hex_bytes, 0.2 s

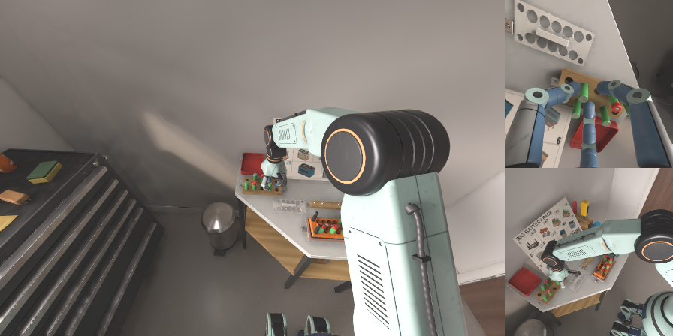R 81 576 455, 0 100 0, -97 0 22, 27, tips 0 -21 146, 19 11 146, -19 11 146. Base. Camera 682, 0 72 69, 100 0 0

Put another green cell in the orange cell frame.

7819D481581780C706CF2800800800800800800800800800800800800
